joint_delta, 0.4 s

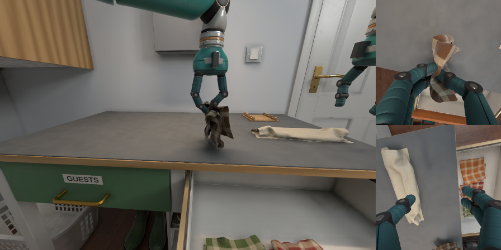R joints 103 84 -75 88 -80 89 35, 542 -382 313, 1 1 -100, -99 12 -1, 84, tips 0 -51 146, 12 50 146, -12 50 146. L joints 119 29 -80 66 -82 89 -17, 566 -25 295, 1 0 -100, 19 -98 0, 0, tips 0 4 142, 12 -9 146, -12 -7 145. Torso joints 407. Base. Head 4 17. Camera 192 7 359, 95 7 -29, 7 -100 0

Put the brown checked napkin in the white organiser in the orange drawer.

R500500500500500500500499t500500500m500500500 L511508501548509502672500t500484491i500518491m500515492
